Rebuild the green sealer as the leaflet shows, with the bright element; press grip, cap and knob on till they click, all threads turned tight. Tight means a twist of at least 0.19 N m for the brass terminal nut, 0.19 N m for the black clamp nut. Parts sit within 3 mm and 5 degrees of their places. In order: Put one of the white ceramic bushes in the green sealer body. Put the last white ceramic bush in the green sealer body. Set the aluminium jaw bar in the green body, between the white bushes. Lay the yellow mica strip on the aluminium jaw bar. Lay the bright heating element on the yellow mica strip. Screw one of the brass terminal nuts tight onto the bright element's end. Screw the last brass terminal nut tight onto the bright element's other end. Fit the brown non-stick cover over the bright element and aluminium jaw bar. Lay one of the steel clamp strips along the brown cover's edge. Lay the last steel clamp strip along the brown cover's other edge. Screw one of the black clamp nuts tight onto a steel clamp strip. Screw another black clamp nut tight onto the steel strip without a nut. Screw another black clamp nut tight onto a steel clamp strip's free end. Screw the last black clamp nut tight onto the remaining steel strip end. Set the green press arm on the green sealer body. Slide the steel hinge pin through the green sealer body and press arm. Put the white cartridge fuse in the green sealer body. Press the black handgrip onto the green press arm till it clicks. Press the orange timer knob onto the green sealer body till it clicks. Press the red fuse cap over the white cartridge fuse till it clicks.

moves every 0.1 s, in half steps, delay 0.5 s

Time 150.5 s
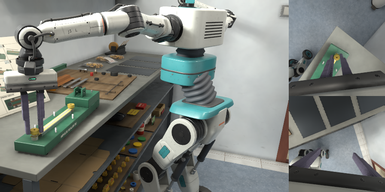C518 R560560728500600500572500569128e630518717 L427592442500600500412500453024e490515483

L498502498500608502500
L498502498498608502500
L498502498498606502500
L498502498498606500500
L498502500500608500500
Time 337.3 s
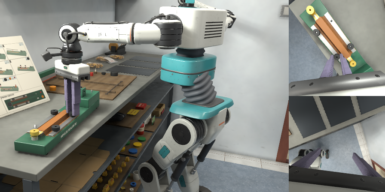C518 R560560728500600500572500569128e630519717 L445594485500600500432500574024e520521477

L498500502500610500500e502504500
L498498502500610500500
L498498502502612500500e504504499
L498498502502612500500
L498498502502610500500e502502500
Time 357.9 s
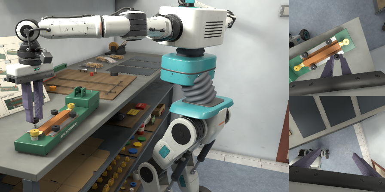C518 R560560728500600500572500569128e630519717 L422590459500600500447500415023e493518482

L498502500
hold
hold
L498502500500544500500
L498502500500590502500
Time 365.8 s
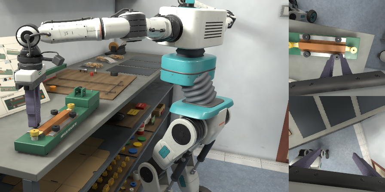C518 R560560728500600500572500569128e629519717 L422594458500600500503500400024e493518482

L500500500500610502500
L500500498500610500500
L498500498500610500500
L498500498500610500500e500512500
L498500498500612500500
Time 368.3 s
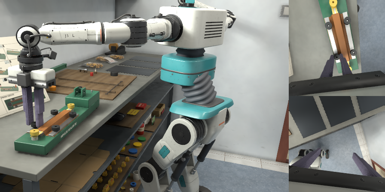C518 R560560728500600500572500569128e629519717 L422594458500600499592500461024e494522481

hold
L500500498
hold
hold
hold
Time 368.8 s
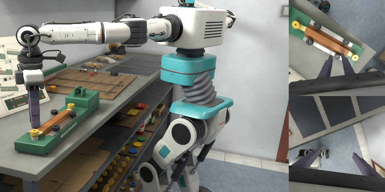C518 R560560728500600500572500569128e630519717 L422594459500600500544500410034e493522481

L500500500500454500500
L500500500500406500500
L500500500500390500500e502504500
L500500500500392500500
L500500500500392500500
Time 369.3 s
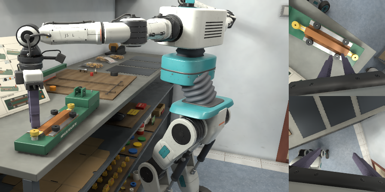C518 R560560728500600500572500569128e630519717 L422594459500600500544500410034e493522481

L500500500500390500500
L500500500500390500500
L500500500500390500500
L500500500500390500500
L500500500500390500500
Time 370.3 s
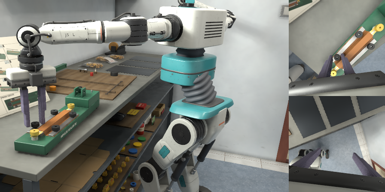C518 R560560728500600500572500569128e630519717 L422594459500600500571500570034e494521481

L500500500500390498500
L500500500500390500500
L500500500500392500500
L500500500500392500500
L498500500500390500500e498506500
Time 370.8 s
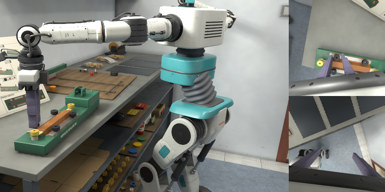C518 R560560728500600500572500569128e630519717 L422594459500600500476500597034e494521481

L500500500500390500500
L500500500500390500500
L502500500500390500500
L500500500500392502500
L500500500500392502500
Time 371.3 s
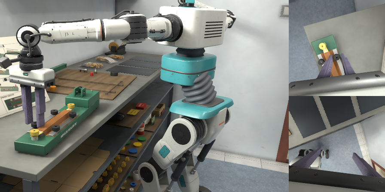C518 R560560728500600500572500569128e630519717 L422594459500600500404500529034e493519481

L500500500500390500500
L500500500500390500500
L500500500500398500466
L500500500500430500500
L500500500500466500500
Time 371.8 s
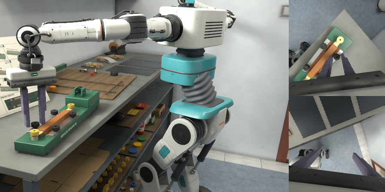C518 R560560728500600500572500569128e630519717 L422594459500600500426500432034e493519481

hold
L500500500
hold
hold
hold
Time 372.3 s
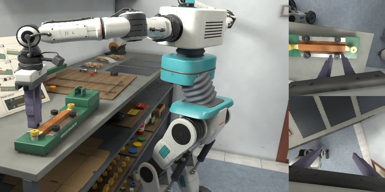C518 R560560728500600500572500569128e629519717 L422594459500600500501500400034e493518482

hold
L500500502500546500500
L500500502500592500500
L500500500500610500500
L500500500500612500500e498510498
L500500500500610500500
L500500500500610500500
L500500500500610500500
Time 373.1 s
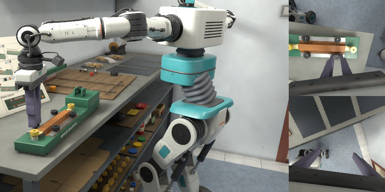C518 R560560728500600500572500569128e629519717 L422594458500600500490500401024e493518482

L498500500500610500500
L498498500500610500500
L498498500500612500500
L498498500500612500500
L498498500500610500500
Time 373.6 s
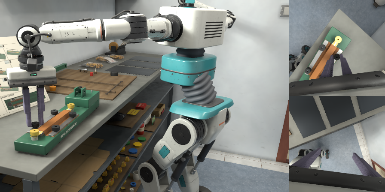C518 R560560728500600500572500569128e630519717 L422594459500600500409500459024e494519481

L498498500500610500500
L496498501500610500500e498510500
L496498501500610502500
L496498501500612502500
L496498501500612502500
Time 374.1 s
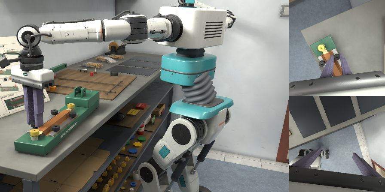C518 R560560728500600500572500569128e629519717 L422594459500600500419500558024e494520481

L496498501500610502500
L496498503500610502500
L496498503500610500500
L496498503500612500500
L496498503502612500500
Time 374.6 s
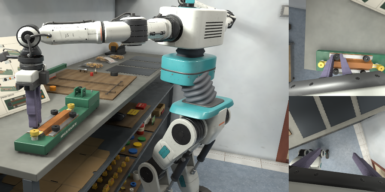C518 R560560728500600500572500569128e629519717 L422594458500600500510500600024e494521481

L498498502502610500500
L498498502502610502500
L498498502500612502500
L498498502500610502500e502510498
L498498502500610500500
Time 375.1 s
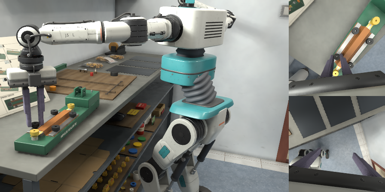C518 R560560728500600500572500569128e629519717 L422594458500600499591500542024e494521481

L498498502502604500510
L498498502502564500500
L500498502500522502500
hold
L502500500500500500500
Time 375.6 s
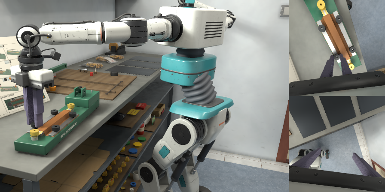C518 R560560728500600500572500569128e629519717 L422594458500600500582500442024e494522481

hold
hold
L500500498500454500500
L500500498500408500500
L500500500500392500500
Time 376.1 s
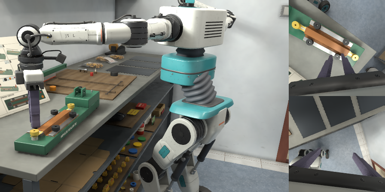C518 R560560728500600500572500569128e630519717 L422594459500600500544500410034e494523481

L500500500500390500500
L500500500500390500500
L500500500500390500500
L500500500500390500500e496504499
L500500500500390500500
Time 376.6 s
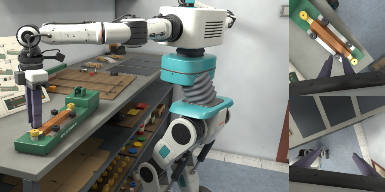C518 R560560728500600500572500569128e630519717 L422594459500600500571500430034e494522481

L500500500500390500500
L500500500500392500500
L500500500502392500500
L500500500502390500500
L500500500500390498500
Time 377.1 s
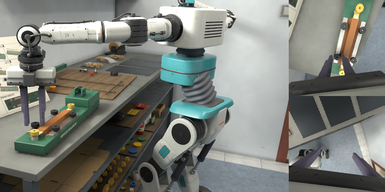C518 R560560728500600500572500569128e630519717 L422594459500600500597500526034e494522481

L500500500500390498500
L500500500500390500500e502504500
L500500500500392500500
L500500500500392500500
L500500500500390500500
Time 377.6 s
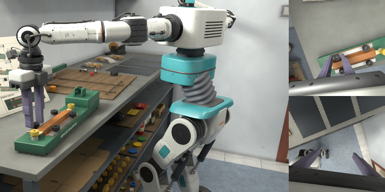C518 R560560728500600500572500569128e630519717 L422594459500600500527500596034e494521481

L500500500500390500500
L502500500500390500500
L500500500500390500500
L500500500500392502500
L500500500500392502500
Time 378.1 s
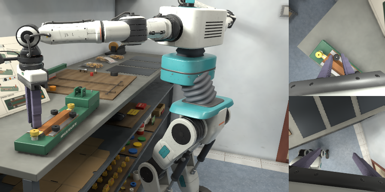C518 R560560728500600500572500569128e630519717 L422594459500600500431500572034e493521481

L500498500500390500500e500500500
L500498500500390500500
L500500502500390500500
L500500500500390500500
L500500500500398500467
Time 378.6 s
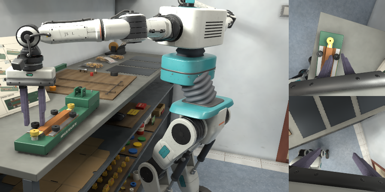C518 R560560728500600500572500569128e630519717 L422594459500600500403500478034e493519481

L500500500500432500500
L500500500500468500500
hold
L500500502500498500500
hold
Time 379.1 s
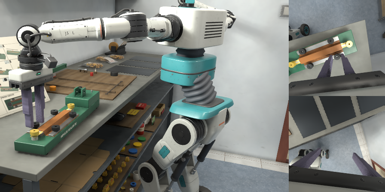C518 R560560728500600500572500569128e629519717 L422594459500600500470500405034e493518482

hold
hold
hold
L500500502502546500500
L500500502502594500500e504512499
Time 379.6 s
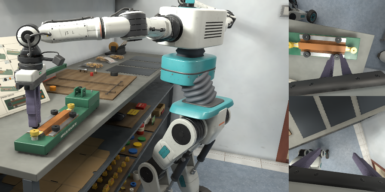C518 R560560728500600500572500569128e629519717 L422594458500600500503500400022e493518482

L500500500500610500500
L500500500502610500500
L500500500502610500500
L498500500500610500500
L498500500500610500500
L498500500500610500500
L498500500500612500500
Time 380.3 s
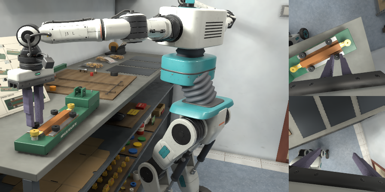C518 R560560728500600500572500569128e629519717 L422594459500600500441500419022e493519481

L498500500500612500500
L498500500500610500500
L498500500500610500500
L498500500500610500500
L496500501500610500500e500510500
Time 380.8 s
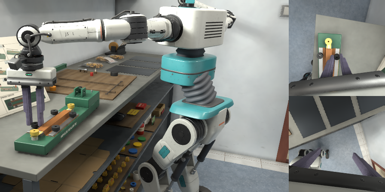C518 R560560728500600500572500569128e629519717 L422594459500600500400500510022e493520481

L496500501500612500500
L496500501500612500500
L496500501500610500500
L496500501500610502500
L496500503502612502500
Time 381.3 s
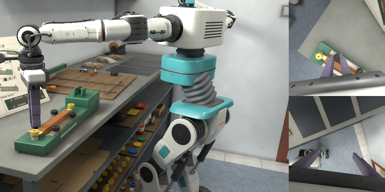C518 R560560728500600500572500569128e629519717 L422594459500600500458500591022e494520481

L496500503502612500500
L496500503500610500500
L496500503500610502500
L498500502502612502500
L498500502502612502500
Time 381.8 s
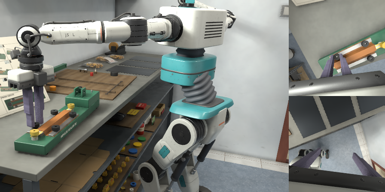C518 R560560728500600500572500569128e629519717 L422594458500600500558500581022e494521481

L498500502500610500500e502506500
L498498502500610500500
L498498502502610500500
L498498502502604500511
L498498502500564502500
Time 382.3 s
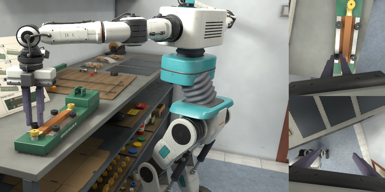C518 R560560728500600500572500569128e629519717 L422594458500600500600500490022e493521481

L498498502500522502500
L502500500
hold
hold
hold
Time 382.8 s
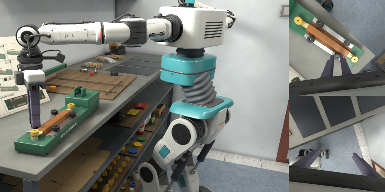C518 R560560728500600500572500569128e629519717 L422594458500600500547500412026e493522481

L500500498500458500500
L500500498500414500500
L500500500500398500500e496504499
L500500502500396500500
L500500500500396500500
L500500500500398500500
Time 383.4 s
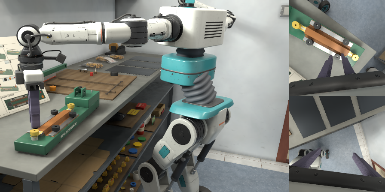C518 R560560728500600500572500569128e629519717 L422594459500600500544500410033e494522481

L500500500500398500500
L500500500500396500500
L500500500502396500500
L500500500502398500500
L500500500500398498500e496506501
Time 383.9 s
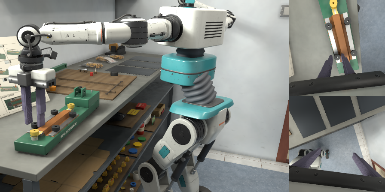C518 R560560728500600500572500569128e629519717 L422594459500600500598500479033e494522481

L500500500500396498500
L500500500500396500500
L500500500500398500500
L500500500500398500500
L500500500500396500500
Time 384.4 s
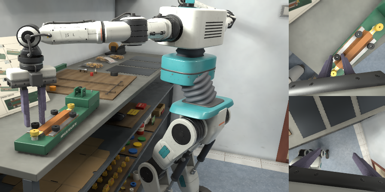C518 R560560728500600500572500569128e629519717 L422594459500600500578500562033e494521481

L500500500500396500500
L500500500500398500500
L500500500500398500500
L500500500500398500500
L500500500500396500500
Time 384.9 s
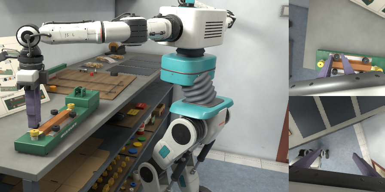C518 R560560728500600500572500569128e630519717 L422594459500600500483500599033e493521481

L500500500500402500467
L500500500500434502500
L500500500500470502500
L500500500500490500500
hold
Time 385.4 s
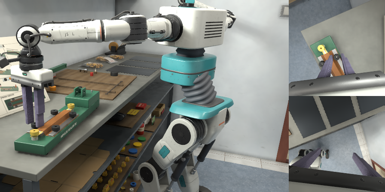C518 R560560728500600500572500569128e630519717 L422594459500600500409500541033e493520481

hold
hold
hold
L498500500500546500500e502508500
L498500500500592500500
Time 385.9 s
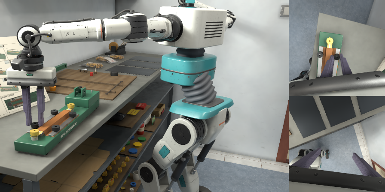C518 R560560728500600500572500569128e630519717 L422594459500600500400500491024e493519481

L498500500500608500500
L498500500500608500500
L498498500500610500500
L498498500500610500500
L498498500500610500500
L496498501500610500500
